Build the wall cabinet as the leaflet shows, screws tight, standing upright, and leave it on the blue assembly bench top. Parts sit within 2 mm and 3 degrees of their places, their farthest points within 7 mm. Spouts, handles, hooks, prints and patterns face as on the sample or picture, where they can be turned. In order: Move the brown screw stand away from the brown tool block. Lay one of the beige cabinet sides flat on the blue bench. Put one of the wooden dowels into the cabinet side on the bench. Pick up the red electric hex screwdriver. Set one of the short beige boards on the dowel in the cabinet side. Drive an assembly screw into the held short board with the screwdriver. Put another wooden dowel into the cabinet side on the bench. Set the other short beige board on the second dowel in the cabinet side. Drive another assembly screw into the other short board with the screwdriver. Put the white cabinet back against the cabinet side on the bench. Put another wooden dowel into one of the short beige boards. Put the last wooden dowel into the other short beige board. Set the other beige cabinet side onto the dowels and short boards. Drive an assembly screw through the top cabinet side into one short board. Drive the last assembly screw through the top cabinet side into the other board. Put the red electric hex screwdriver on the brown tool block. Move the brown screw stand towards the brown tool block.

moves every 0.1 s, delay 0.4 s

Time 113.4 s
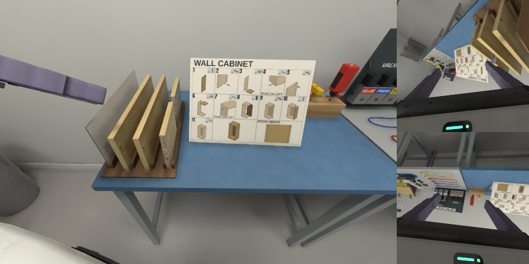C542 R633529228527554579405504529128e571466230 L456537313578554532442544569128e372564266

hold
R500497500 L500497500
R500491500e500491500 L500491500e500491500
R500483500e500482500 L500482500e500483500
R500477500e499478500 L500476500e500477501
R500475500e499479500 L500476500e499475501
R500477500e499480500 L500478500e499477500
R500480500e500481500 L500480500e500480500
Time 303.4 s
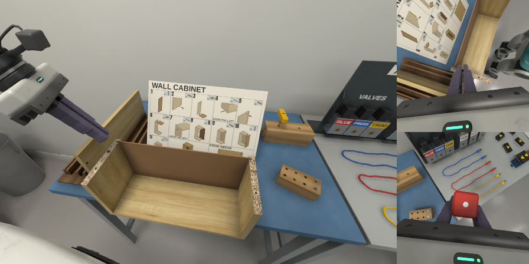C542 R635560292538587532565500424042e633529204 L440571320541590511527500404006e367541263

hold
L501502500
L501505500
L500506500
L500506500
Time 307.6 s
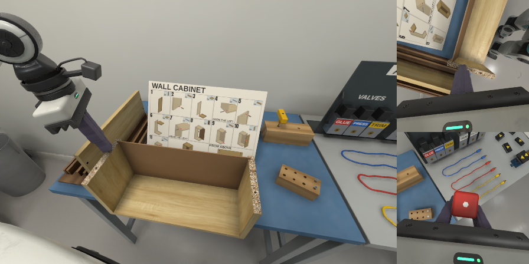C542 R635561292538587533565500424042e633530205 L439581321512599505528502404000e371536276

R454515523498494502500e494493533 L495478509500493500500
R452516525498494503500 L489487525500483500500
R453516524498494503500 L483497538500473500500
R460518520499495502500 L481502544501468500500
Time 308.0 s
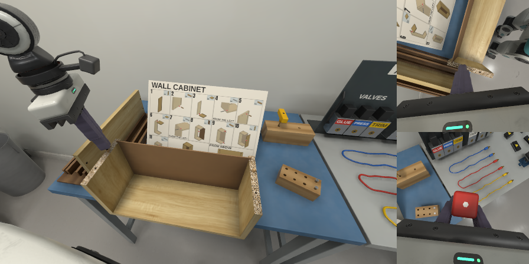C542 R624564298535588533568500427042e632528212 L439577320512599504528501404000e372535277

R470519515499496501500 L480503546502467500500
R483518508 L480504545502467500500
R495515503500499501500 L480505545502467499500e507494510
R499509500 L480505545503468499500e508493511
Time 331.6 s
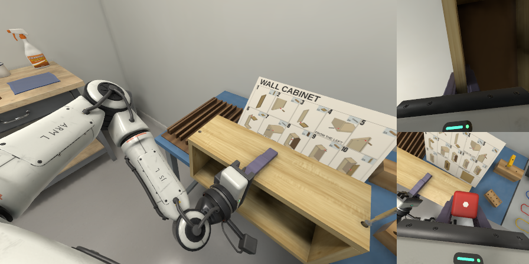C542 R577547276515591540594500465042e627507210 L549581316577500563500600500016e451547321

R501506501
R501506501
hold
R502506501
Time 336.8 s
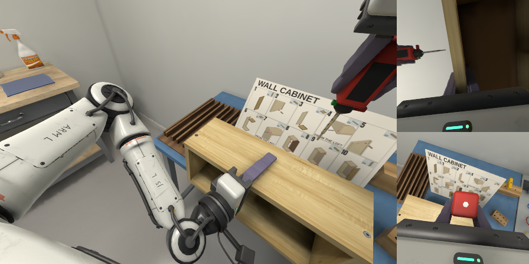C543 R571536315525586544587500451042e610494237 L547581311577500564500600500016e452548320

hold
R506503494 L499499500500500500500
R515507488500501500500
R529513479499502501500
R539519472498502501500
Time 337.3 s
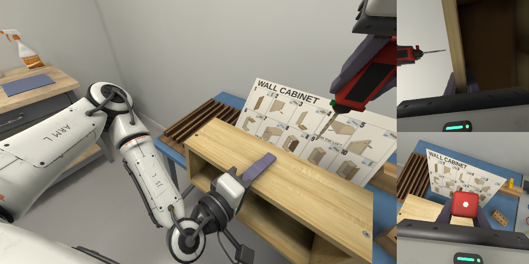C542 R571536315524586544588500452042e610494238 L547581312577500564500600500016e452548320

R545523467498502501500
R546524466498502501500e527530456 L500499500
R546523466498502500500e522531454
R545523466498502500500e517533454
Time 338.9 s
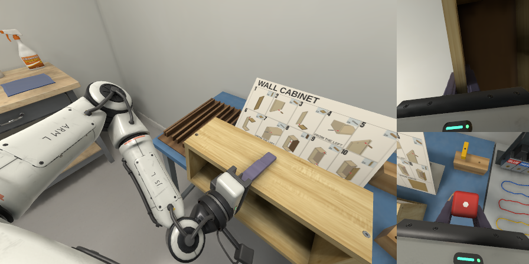C542 R638572267524590535582501443042e627543175 L547581312577500563500600500016e451547321

R499498500
hold
hold
hold
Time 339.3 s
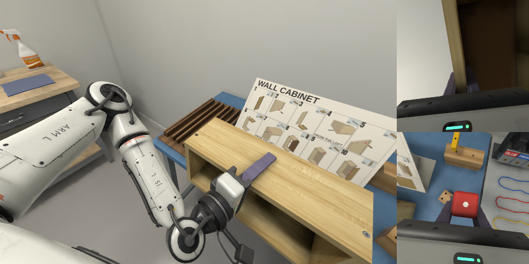C542 R644581262524591534581500442042e625547169 L547581312577500563500600500016e452547320

R500502499
R500505499
R500507499
R500506500
R500505500
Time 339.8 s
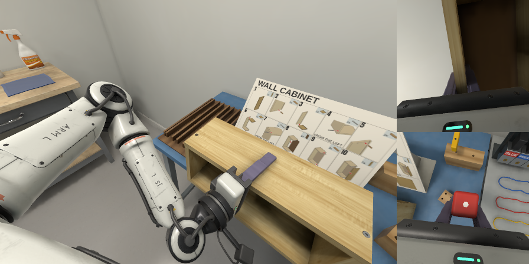C542 R644581262524591535581500442042e625548170 L547581312577500563500600500016e451547321

R500504500499500500500
R500504500
R500505499
R501505499500500500500
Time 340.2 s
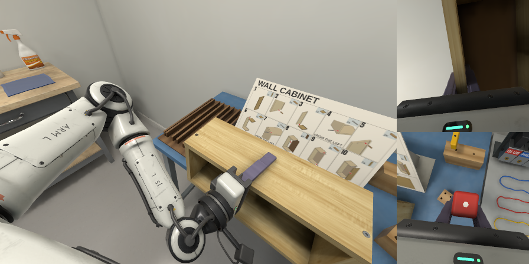C542 R644584262524591535582500442042e624548169 L547581312577500563500600500016e451547321

R501505500
R500505500
R499505500
R498505499
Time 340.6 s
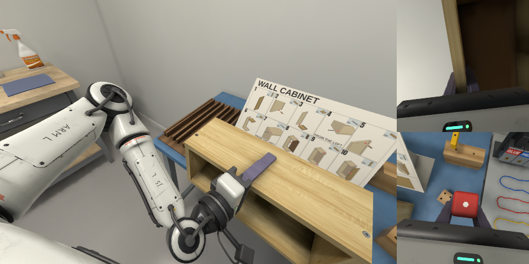C542 R645584263525591534582500442042e624548169 L547581312577500563500600500016e452547321

R498505498
R500505497
R501505497
R502505498
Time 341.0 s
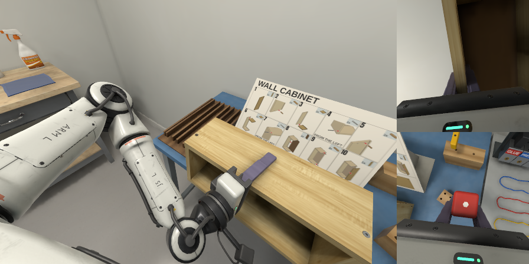C542 R645584263525591534582499442042e624548169 L547581312577500563500600500016e452547321

R502505500
R501505501
hold
R500505499
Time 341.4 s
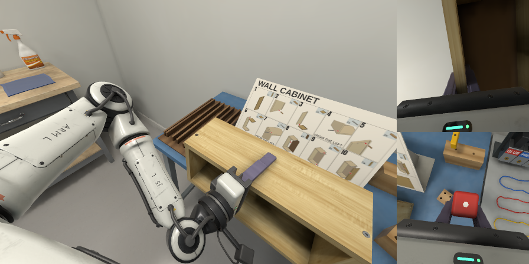C542 R645584262525590535582500442042e624548168 L547581312577500563500600500016e452547321

hold
hold
R500504499
R500499499
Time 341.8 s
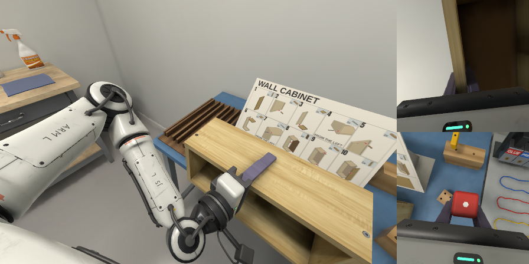C542 R645584263524591535582500442042e624548169 L547581312577500563500600500016e452547321

R500492499
R500484500
R499478500
R500477500
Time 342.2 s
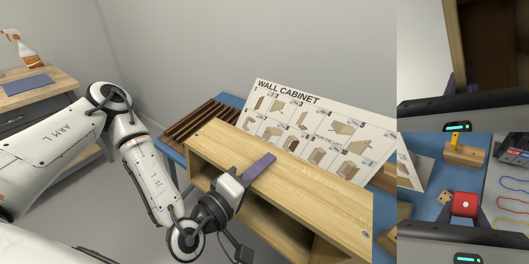C542 R645584262525591534582500442042e624548168 L547581312577500563500600500016e452547321

R500478500
R500481500
R500483500
R500482500
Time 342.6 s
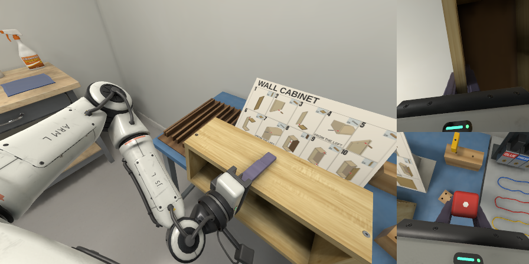C542 R644578262524591534582500442042e625546170 L547581312577500563500600500016e452547320

R499477499
R499463500
R499449501
R494445503
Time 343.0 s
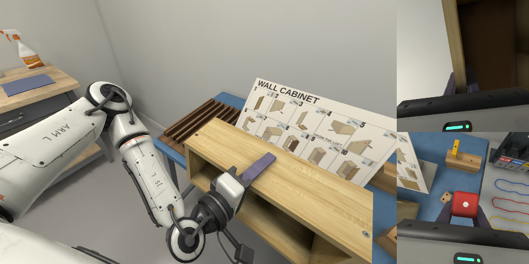C542 R645570262524591534582500442042e627544173 L547581312577500563500600500016e451547321

R487450506500499499500
R473461513500497499500e504474524
R460473520500495500500e501471521
R452480524500494500500e499470522
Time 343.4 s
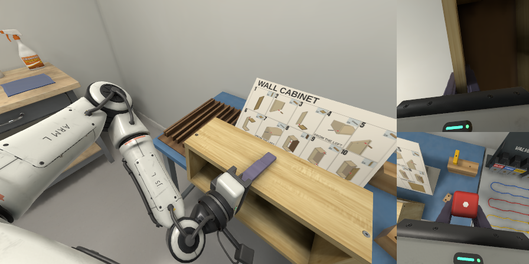C542 R644552263524591534582500442042e629538179 L547581312577500563500600500016e451547320

R448483526500494500500e498471527
R445485527500493500500
R445486528501493501500
R446487527501493501500
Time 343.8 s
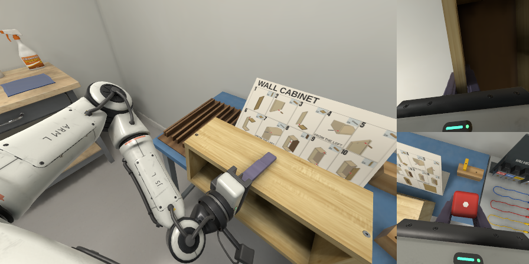C542 R630536270523591535585499447042e631526190 L547581312577500563500600500016e452547320

R446488527501493501500e486471533
R445490528500493500500e483471533
R445491528500493500500e480472535
R445493528501493501500e478476535
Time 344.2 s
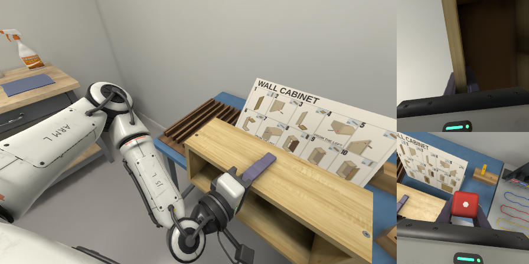C542 R607530282519591537589499455042e629513204 L547581312577500563500600500016e452547320

R445495527501493501500e475479535
R445497527501493501500e472481535
R444497528501493500500e469483535
R444498528501493500500e466485534
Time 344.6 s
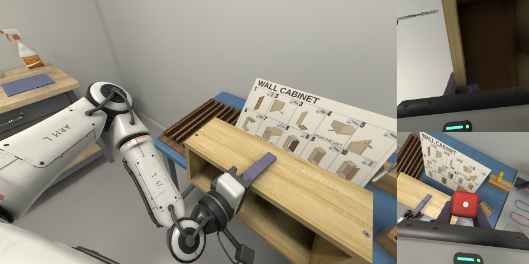C542 R582526294516591538594499465042e621500219 L547581312577500563500600500016e452547320

R445500528501493501500e464488533
R446501528501493501500e463491531
R445500528501493500500e459493530
R445500528501493500500e456496529
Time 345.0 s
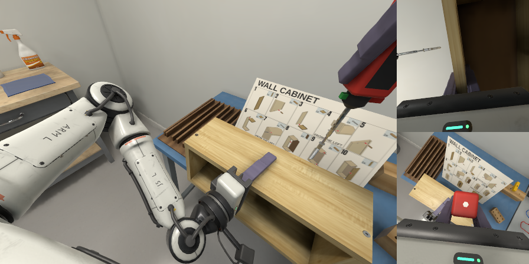C542 R557525306511591540597499475042e609491235 L547581312577500564500600500016e452547320

R445500528501493501500e455499526
R446500528501493501500e452501523
R446500527501493500500
R450503525501494500500
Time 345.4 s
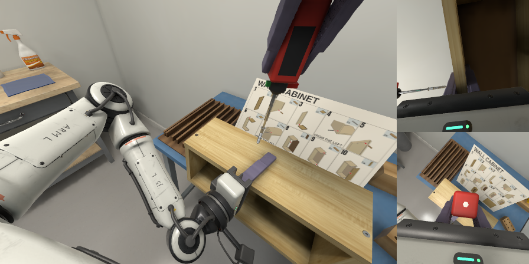C542 R533526318507591541599499485042e591486250 L547581312577500564500600500016e452547320

R458506522501495500500
R476511514
R492513506502499501500
R501508502
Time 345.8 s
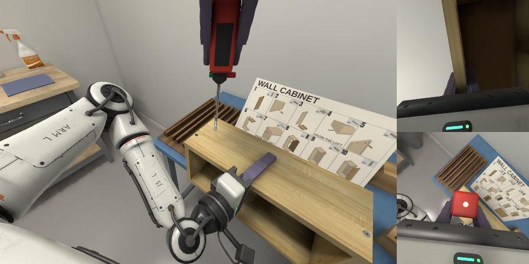C542 R508527330503591541600499495042e569487261 L547581312577500564500600500016e452547320

hold
hold
hold
hold
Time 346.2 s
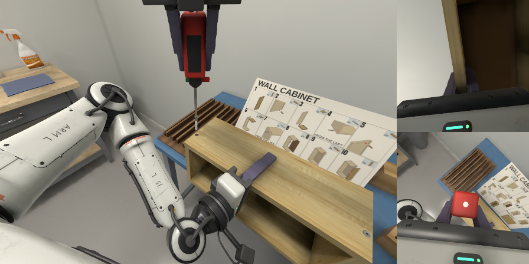C542 R499532335501591542600500499042e558490265 L547581312577500564500600500016e452547320

hold
R500498499
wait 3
R501502499
R501505498
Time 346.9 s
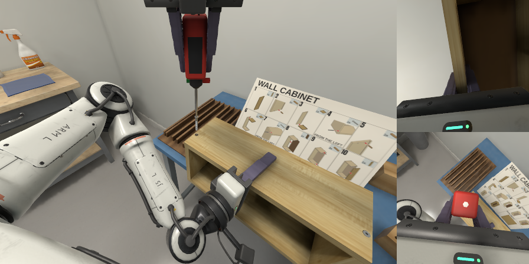C542 R499532335500591542600500499042e559490265 L547581312577500564500600500016e452547320

R501506498500499500500
R500505499
R500505499
R500505499
R500505499
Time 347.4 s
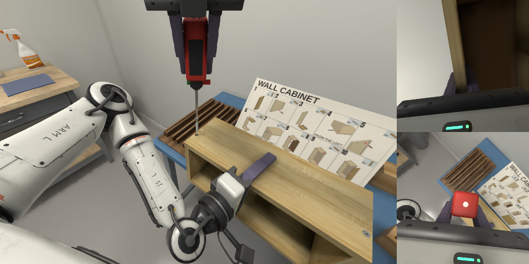C542 R500534335500591542600500499042e559491266 L547581312577500564500600500016e452547320

R500504499
hold
hold
hold
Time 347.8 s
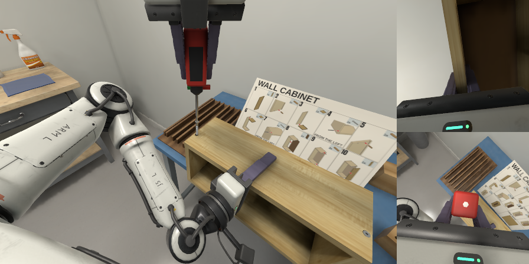C542 R500536335500591542600500500042e561491266 L547581312577500564500600500016e452547320

R500501500
R500503500
R500504499
R500504499
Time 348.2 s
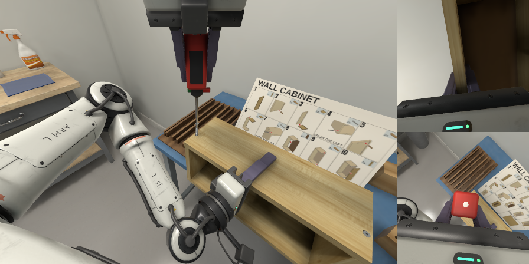C542 R500538335500591542600500500042e561492266 L547581312577500564500600500016e452547320

R500504499
R500503499
R500502499
R500502499
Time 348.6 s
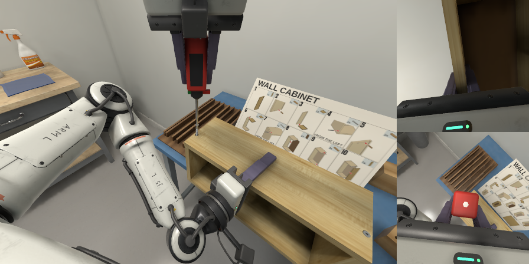C542 R500539335500591542600500500042e562492267 L547581312577500564500600500016e452547320

R500503500
R500504500
R500505499
hold
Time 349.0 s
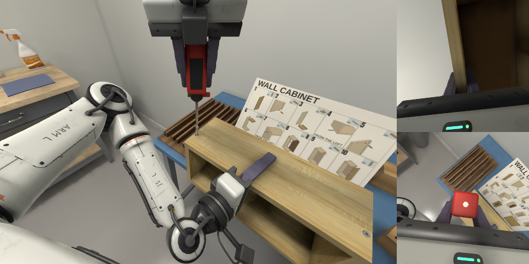C542 R500541335500591542600500500042e562493267 L547581312577500564500600500016e452547320

R500506499
R500506500
R500506500
R500506500
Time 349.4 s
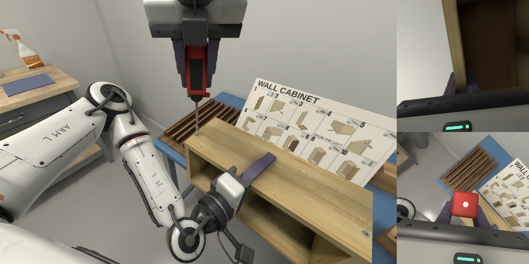C542 R500541335500590543600501500042e563493267 L547581312577500564500600500016e452547321

R500507500
hold
hold
R500507500
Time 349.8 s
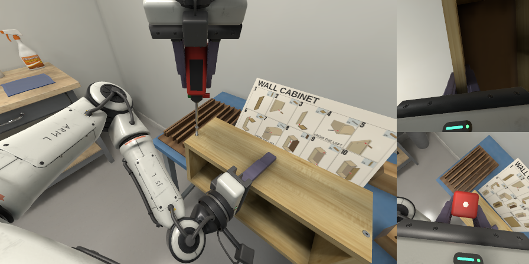C542 R499541335499590543600501500042e563493267 L547581312577500564500600500016e452547321

hold
R501507500
R501507500
R500508500
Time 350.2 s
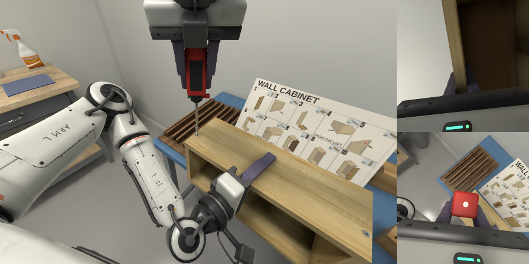C542 R499542335499590543600500500042e563493267 L547581312577500563500600500016e452547321

hold
R500508500
hold
R501508500
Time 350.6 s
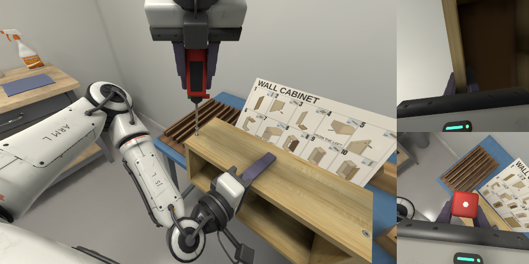C542 R500542335499590543600501501042e563493267 L547581312577500563500600500016e452547321

R501508500
R501509500
hold
R500509500
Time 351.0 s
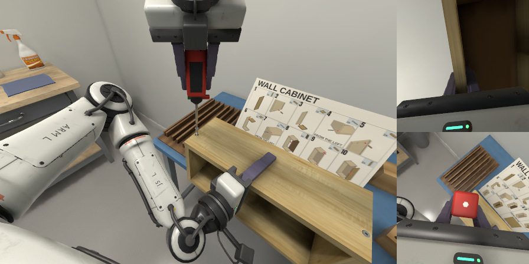C542 R499542335499590543600500501042e563494268 L547581312577500563500600500016e452547321

R500509500
hold
R501509500
R501510500
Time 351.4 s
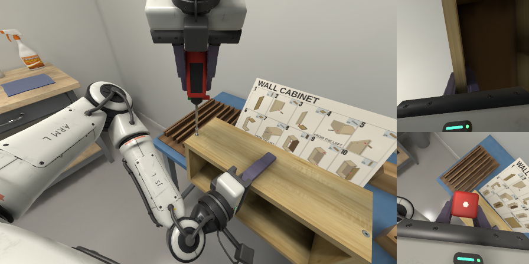C542 R499543335499590543600501501042e564494268 L547581312577500563500600500016e452547321

hold
hold
R500510501
hold
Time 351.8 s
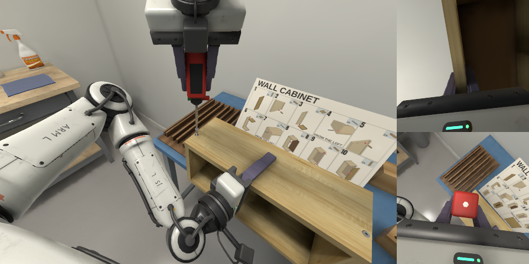C542 R499543335499590543600500501042e564494268 L547581312577500563500600500016e452547321

R501510500
R501510500
R501511500
hold
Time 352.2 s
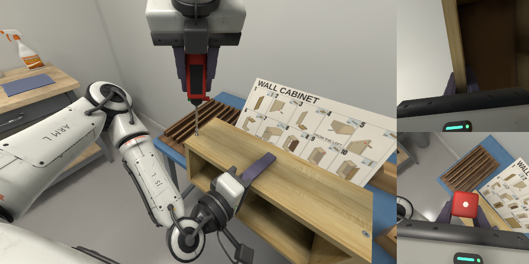C542 R499544335499590543600500501042e564494268 L547581312577500563500600500016e451547321

hold
R501511501 L500499500
hold
R501511501
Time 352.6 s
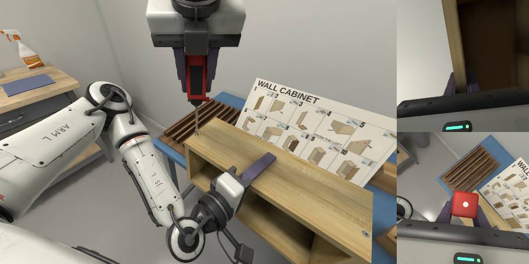C542 R499544335499590543600501502042e564494268 L547581312577500563500600500016e451547321

hold
R501511501
R501511501
R501511500
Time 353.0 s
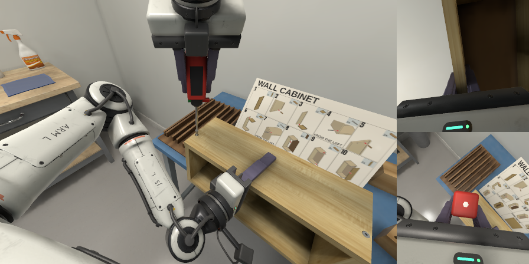C542 R499544335499590543600501502042e564494268 L547581312578500563500600500016e451547321

R501511500
R501511501
R501512501
hold
